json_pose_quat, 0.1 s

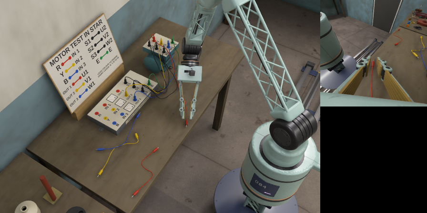R 61 -473 854, 67 37 -65, 49 -87 0, 24. Base. Camera 1029 17 2281, -51 -35 -78, -55 83 -1
{"arm": {"position": [0.061, -0.473, 0.854], "rotation": [0.106, -0.878, -0.228, -0.408], "gripper": 0.024}, "base": [0.000, 0.000, 0.000]}

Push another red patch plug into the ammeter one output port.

{"arm": {"position": [0.060, -0.474, 0.839], "rotation": [0.107, -0.877, -0.231, -0.408]}}
